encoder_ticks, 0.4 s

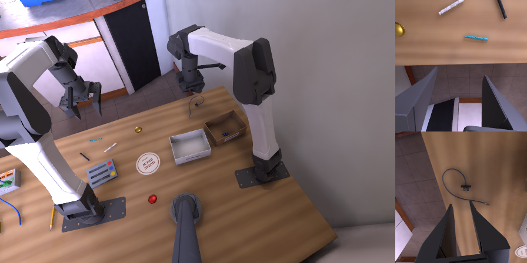R joints 28 31 70 74 91 -75, 451 -146 102, 9 3 -100, -97 -22 -9, 28. L joints 1 24 77 79 90 -1, 396 296 111, 0 -1 -100, 4 100 -1, 75. Camera -92 -16 632, 52 -12 -84, -23 -97 0
2363,2396,2848,2887,3081,1191,28,2056,2327,2925,2943,3069,2033,75

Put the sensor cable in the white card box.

2363,2453,2880,2771,3084,981,25,2056,2327,2925,2943,3069,2033,75
